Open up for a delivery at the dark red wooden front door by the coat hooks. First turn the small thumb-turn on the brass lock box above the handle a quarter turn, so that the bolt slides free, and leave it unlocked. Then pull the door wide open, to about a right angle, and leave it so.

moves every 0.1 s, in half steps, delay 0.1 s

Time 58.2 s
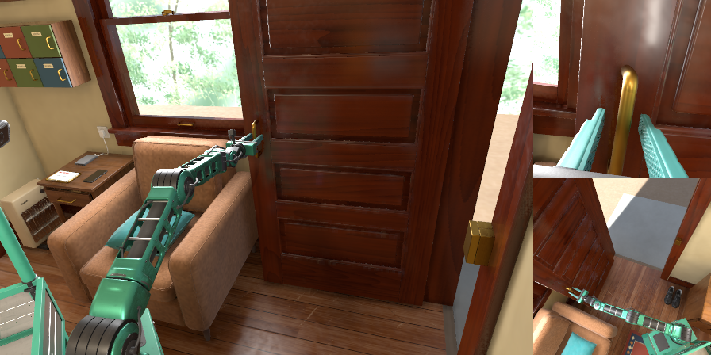C530 R476670649538510592592500461050e416634488

hold
hold
hold
R490494481
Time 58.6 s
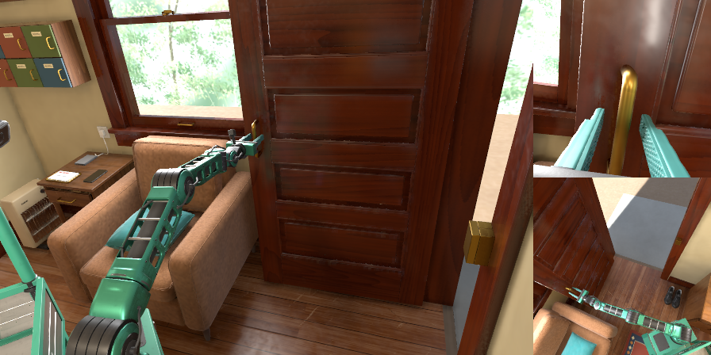C530 R476670649538510592592500461050e417634488

R483490461
R474482441
R469484429500500500533e485434473
R463478416
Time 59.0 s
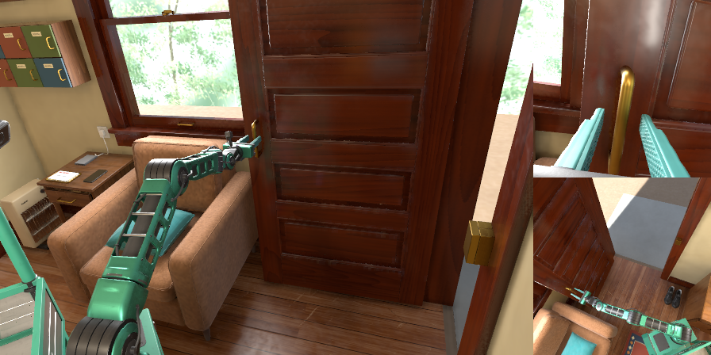C530 R472668640538509592592500462050e415624485

R461480411500502500540
R462478409500502500540
R465480417497500501540
R475484435497500501538
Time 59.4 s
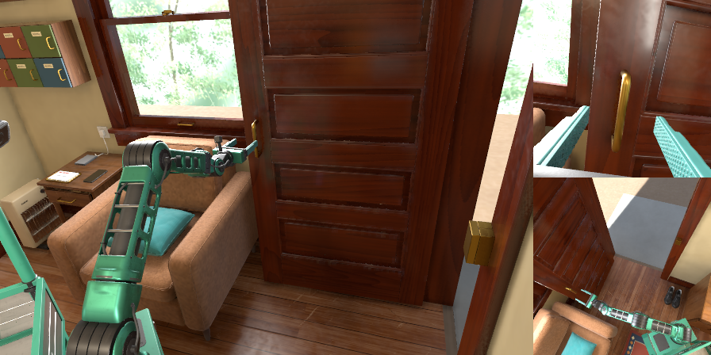C530 R465664622539509592592500461090e408604474

R479486453
R488494477
hold
hold
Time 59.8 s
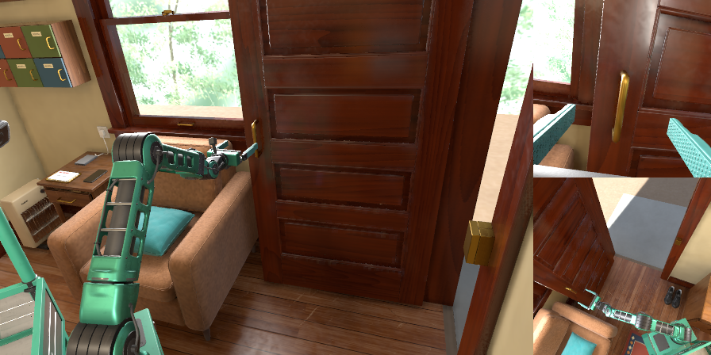C530 R461662614538510592592500461128e406596468

R498498499
hold
hold
hold
